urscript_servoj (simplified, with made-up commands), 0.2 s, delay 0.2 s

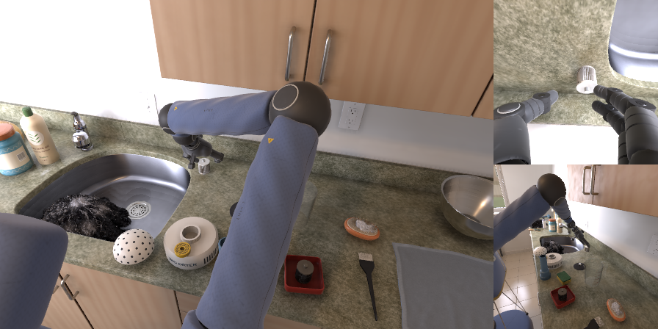R joints 129 12 -123 101 -59 -5 89, 899 26 1007, 60 -2 -80, 3 100 0, 62, tips 0 -43 176, 15 41 178, -15 41 178. Torso joints 527. Camera -21 -344 1748, 77 17 -62, 24 -97 2
servoj([2.2437, 0.2141, -2.1463, 1.7667, -1.0277, -0.0808, 1.5486])
rq_move(152)
set_thumb([0.000, -0.043, 0.176])
set_index([0.015, 0.041, 0.178])
set_middle([-0.015, 0.041, 0.178])
set_torso([0.527])

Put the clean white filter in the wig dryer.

servoj([2.2153, 0.1768, -2.1480, 1.7110, -1.0126, -0.1296, 1.5344])
rq_move(150)
set_index([0.015, 0.042, 0.178])
